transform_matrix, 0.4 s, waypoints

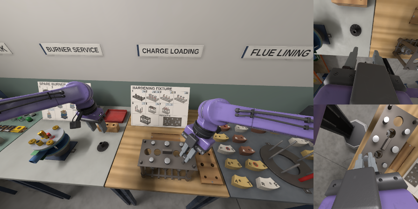R 334 -96 1069, -24 29 -93, 79 62 -1, 16. L 441 310 1067, 0 0 -100, -12 -99 0, 47. Base. Camera 135 6 1483, 77 5 -63, 7 -100 0
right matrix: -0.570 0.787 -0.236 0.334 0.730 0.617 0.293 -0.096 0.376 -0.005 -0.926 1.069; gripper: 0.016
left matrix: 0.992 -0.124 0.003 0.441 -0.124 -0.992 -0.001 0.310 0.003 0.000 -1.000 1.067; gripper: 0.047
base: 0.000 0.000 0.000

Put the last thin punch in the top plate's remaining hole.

right matrix: -0.574 0.784 -0.236 0.334 0.728 0.620 0.291 -0.095 0.375 -0.005 -0.927 1.025; gripper: 0.000
left matrix: 0.992 -0.130 0.002 0.441 -0.130 -0.992 0.000 0.310 0.002 0.000 -1.000 1.066
base: 0.000 0.000 0.001
